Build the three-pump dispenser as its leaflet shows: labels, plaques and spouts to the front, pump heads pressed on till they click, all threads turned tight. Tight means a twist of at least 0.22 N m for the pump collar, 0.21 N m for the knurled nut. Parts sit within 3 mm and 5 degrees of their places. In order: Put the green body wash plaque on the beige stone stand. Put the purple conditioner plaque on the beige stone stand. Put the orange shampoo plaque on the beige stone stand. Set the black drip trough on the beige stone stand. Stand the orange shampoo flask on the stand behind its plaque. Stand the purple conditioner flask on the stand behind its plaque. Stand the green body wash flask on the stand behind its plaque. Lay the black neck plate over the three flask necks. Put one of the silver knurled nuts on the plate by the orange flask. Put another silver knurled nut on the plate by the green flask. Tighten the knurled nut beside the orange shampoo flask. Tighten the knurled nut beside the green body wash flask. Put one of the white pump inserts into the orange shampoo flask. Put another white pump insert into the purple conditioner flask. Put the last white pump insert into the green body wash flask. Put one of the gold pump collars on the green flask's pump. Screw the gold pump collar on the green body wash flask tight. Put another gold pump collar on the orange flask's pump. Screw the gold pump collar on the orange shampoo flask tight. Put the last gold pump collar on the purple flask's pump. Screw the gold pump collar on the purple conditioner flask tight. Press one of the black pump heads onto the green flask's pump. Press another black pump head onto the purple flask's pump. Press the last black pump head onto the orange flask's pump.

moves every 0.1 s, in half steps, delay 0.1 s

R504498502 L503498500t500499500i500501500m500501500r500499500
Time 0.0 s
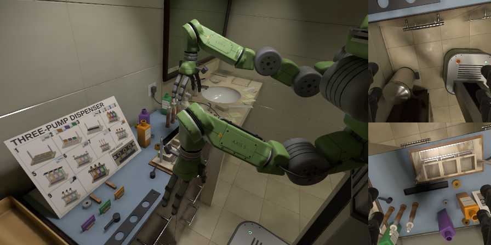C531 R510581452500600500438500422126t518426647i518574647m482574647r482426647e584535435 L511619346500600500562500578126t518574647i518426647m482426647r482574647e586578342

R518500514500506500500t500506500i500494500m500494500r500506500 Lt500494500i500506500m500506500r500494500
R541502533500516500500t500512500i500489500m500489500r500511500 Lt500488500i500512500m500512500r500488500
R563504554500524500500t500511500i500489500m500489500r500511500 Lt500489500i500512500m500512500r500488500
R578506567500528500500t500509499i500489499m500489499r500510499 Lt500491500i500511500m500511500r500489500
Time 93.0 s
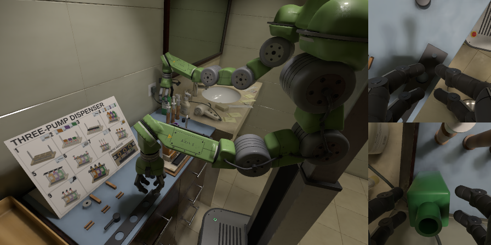C531 R481629534500600501470501405066t518459646i518541646m482541646r482459646e543569488 L481639364500600500600500497012t518514646i518486647m482486646r482514647e557586354

Rt500505500i500495500m500495500r500505500
hold
Rt500505500r500505500
Rt500505500i500495500m500495500r500505500
Rt500505500i500495500r500505500
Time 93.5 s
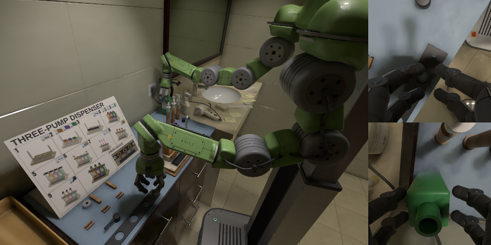C531 R481629534500600501470501405057t518464646i518536646m482536646r482463646e543569488 L481639364500600500600500497012t518514646i518486647m482486646r482514647e557586354

Rt500505500m500495500r500505500
Rt500501500i500495500r500505500
Rt500499500m500496500r500501500
Rt500501500i500499500m500500501r500501500
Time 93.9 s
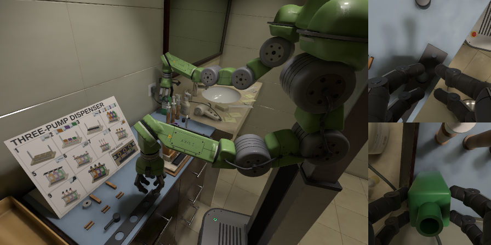C531 R481629534500600501470501405048t518468647i518532646m482532646r482468646e543569488 L481639364500600500600500497012t518514646i518486647m482486646r482514647e557586354

Rt500511498i500489498m500488498r500514497
Rt500520495i500476493m500476493r500527492
Rt500525492i500467488m500467488r500534488
R500482494500496500500t500523492
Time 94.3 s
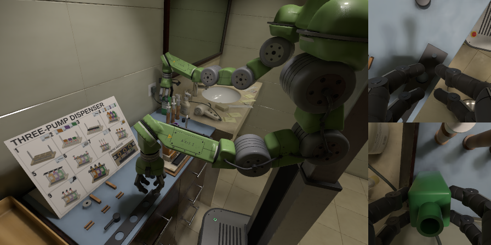C531 R481629534500600501470501405044t518470646i518531646m482530646r482470646e543569488 L481639364500600500600500497012t518514646i518486647m482486646r482514647e557586354

R498454489499490501500m500467488
R489438467500482503500
R476440435500472503500
R467456411500466503500e489486458 Le497502500
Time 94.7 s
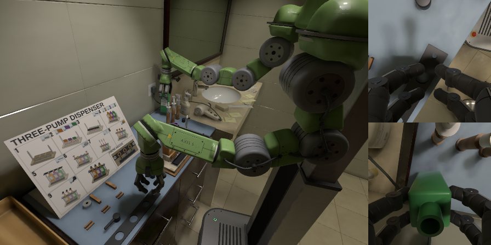C531 R479622531499600500477500403044t518471646i518530646m482530646r482470646e543567486 L481639365500600500600500497012t518514646i518486647m482486646r482514647e557586354

R461470400500464503500e487488455 Le496504501
R459480399500462503500
R461484400500462503500
R466482401498464504500
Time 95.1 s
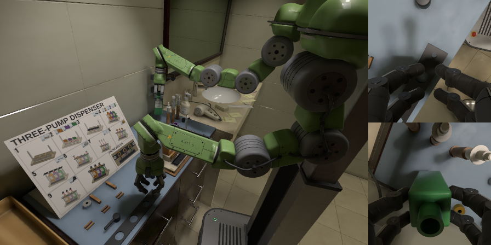C531 R471615511497600500504500400044t518471646i518530646m482530646r482470646e541566476 L481639364500600500600500497012t518514646i518486647m482486646r482514647e557586354

R477482397498464504500
R493480398501464504500
R515480397501464504500
R536482403500464503500
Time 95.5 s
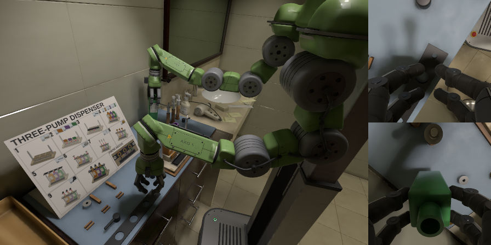C531 R466612489495600499531501405044t518471646i518530646m482530646r482470646e541567466 L481639364500600500600500497012t518514646i518486647m482486646r482514647e557586354

R558484412500464503500
R574486424500464503500
R586486438500464503500
R593488445500464503500
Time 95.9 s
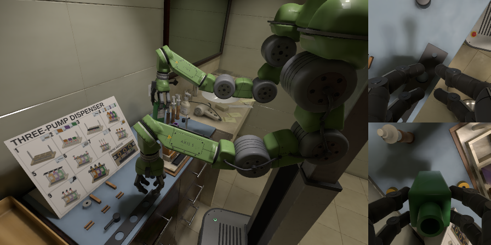C531 R479609468491600498558504419044t518471646i518530646m482530646r482470646e554572456 L481639364500600501600500497012t518514646i518486647m482486646r482514647e557586354

R597488449501464501500
R596492451501464501500e587514477
R596496451503464503500e586528481 Le499492501
R583512457501468501500e577530484
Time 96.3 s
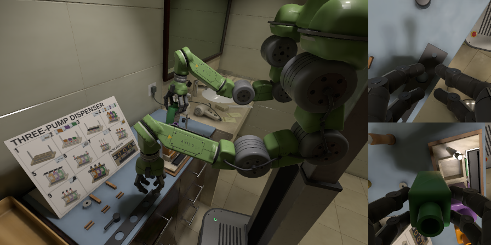C531 R499607457489599497578507438044t518471646i518530646m482530646r482470646e574575451 L481639364500600501600500497012t518514646i518486647m482486646r482514647e557586354

R559532470501474501500
R533538483501482499500
R514520495
hold
